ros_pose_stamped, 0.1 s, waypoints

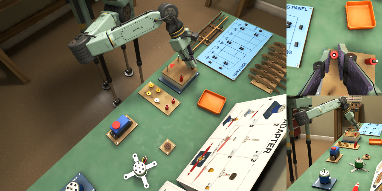R 696 105 958, 51 20 -84, 35 -94 0, 14. Camera 1095 -364 1648, -47 24 -85, 56 83 -8
pose: {position: {x: 0.6960, y: 0.1055, z: 0.9579}, orientation: {x: -0.942, y: -0.171, z: -0.282, w: 0.053}}
gripper: {position: 0.0145}

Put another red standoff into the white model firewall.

pose: {position: {x: 0.6954, y: 0.1050, z: 0.9437}, orientation: {x: -0.942, y: -0.171, z: -0.282, w: 0.053}}
gripper: {position: 0.0113}
